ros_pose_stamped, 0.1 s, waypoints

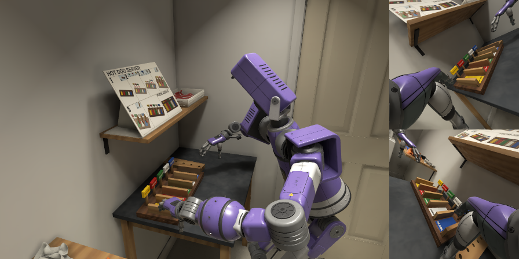R 299 -400 143, 30 8 -95, 92 23 31, 96, tips 15 -12 123, 21 104 125, 4 106 125, -13 107 122. L 533 109 135, 16 -30 -94, -46 82 -35, 96, tips 15 12 123, 21 -106 124, 4 -106 126, -13 -106 121. Base. Camera 523 907 792, -9 -94 -34, -99 11 -2
right_pose: {position: {x: 0.2989, y: -0.4001, z: 0.1425}, orientation: {x: 0.608, y: 0.778, z: 0.124, w: 0.094}}
right_gripper: {position: 0.0960}
right_thumb: {thumb_x: 0.0149, thumb_y: -0.0120, thumb_z: 0.1230}
right_index: {index_x: 0.0211, index_y: 0.1044, index_z: 0.1247}
right_middle: {middle_x: 0.0041, middle_y: 0.1062, middle_z: 0.1255}
right_ring: {ring_x: -0.0126, ring_y: 0.1070, ring_z: 0.1218}
left_pose: {position: {x: 0.5333, y: 0.1092, z: 0.1353}, orientation: {x: -0.248, y: 0.953, z: -0.170, w: 0.042}}
left_gripper: {position: 0.0960}
left_thumb: {thumb_x: 0.0149, thumb_y: 0.0118, thumb_z: 0.1231}
left_index: {index_x: 0.0210, index_y: -0.1058, index_z: 0.1242}
left_middle: {middle_x: 0.0037, middle_y: -0.1062, middle_z: 0.1258}
left_ring: {ring_x: -0.0128, ring_y: -0.1063, ring_z: 0.1214}
base: {forward: 0.0000, left: 0.0000, turn_left: 0.000}

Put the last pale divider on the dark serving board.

right_pose: {position: {x: 0.2989, y: -0.4000, z: 0.1425}, orientation: {x: 0.606, y: 0.780, z: 0.123, w: 0.097}}
right_thumb: {thumb_x: 0.0149, thumb_y: -0.0122, thumb_z: 0.1237}
right_index: {index_x: 0.0213, index_y: 0.1054, index_z: 0.1245}
right_middle: {middle_x: 0.0041, middle_y: 0.1064, middle_z: 0.1255}
right_ring: {ring_x: -0.0125, ring_y: 0.1063, ring_z: 0.1211}
left_pose: {position: {x: 0.5309, y: 0.1101, z: 0.1364}, orientation: {x: -0.248, y: 0.953, z: -0.171, w: 0.042}}
left_thumb: {thumb_x: 0.0149, thumb_y: 0.0119, thumb_z: 0.1231}
left_index: {index_x: 0.0209, index_y: -0.1059, index_z: 0.1241}
left_middle: {middle_x: 0.0037, middle_y: -0.1060, middle_z: 0.1257}
left_ring: {ring_x: -0.0128, ring_y: -0.1066, ring_z: 0.1213}
base: {forward: 0.0000, left: -0.0001, turn_left: 0.000}
